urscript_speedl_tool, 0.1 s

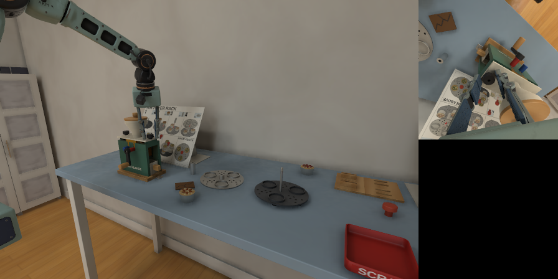R -241 183 849, -7 96 26, -96 0 -28, 36. Base. Camera 373, -1 25 97, 100 2 0

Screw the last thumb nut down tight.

speedl(in_tool([-0.007, -0.013, -0.009, -0.22, 0.00, -0.83]), a=5)
rq_move(189)
set_base([0.000, 0.000, 0.00])
